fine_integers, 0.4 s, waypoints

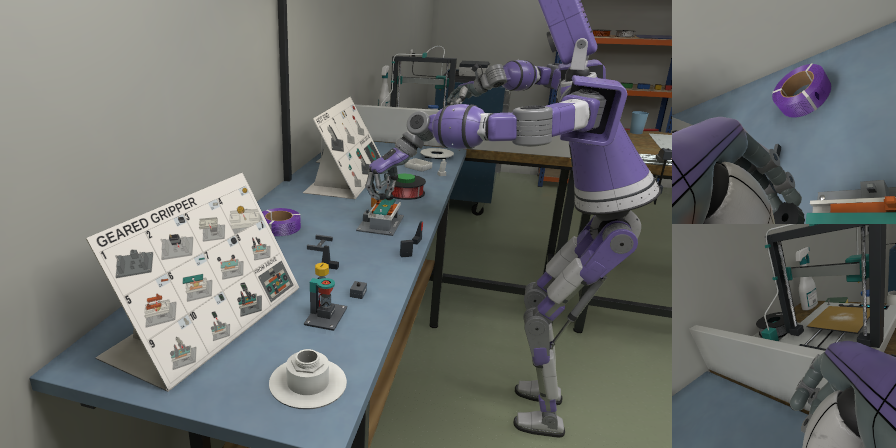R 497 -371 226, 66 24 -71, 34 -94 0, 30, tips 16 16 107, 16 78 108, 6 44 74, -10 40 66. L 573 451 115, 0 0 -100, -87 -50 0, 16, tips 15 -29 124, 24 -59 125, 6 -61 125, -10 -43 56. Base. Camera 240 1912 657, 28 -88 -39, -95 -31 0
49736,-37051,22578,-27416,-4854,-11324,2968,1570,1616,10680,1598,7778,10766,644,4390,7405,-982,4043,6584,57266,45124,11522,-27179,15743,18,1595,1498,-2943,12392,2401,-5946,12522,621,-6129,12533,-1004,-4313,5565,0,0,0

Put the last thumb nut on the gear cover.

49710,-37030,22584,-27412,-4856,-11334,2969,1561,1586,10662,1569,7826,10698,645,4391,7415,-982,4003,6506,57289,45074,9421,-27174,15732,-24,154,1610,-4618,11897,2270,-5268,12307,579,-5235,12142,-1002,-4317,5558,12,9,0
